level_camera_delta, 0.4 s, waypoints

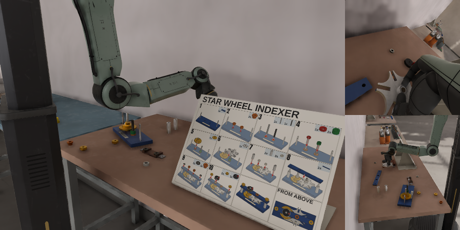R 207 376 981, 0 100 0, 84 0 -54, 9, tips 22 35 129, 24 71 132, 8 55 76, -13 51 67. Base. Camera 442, 0 27 96, 100 1 0

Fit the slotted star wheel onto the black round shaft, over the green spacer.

R477476550500453500491t499504497i502487493m500500500r500499501 B500500500
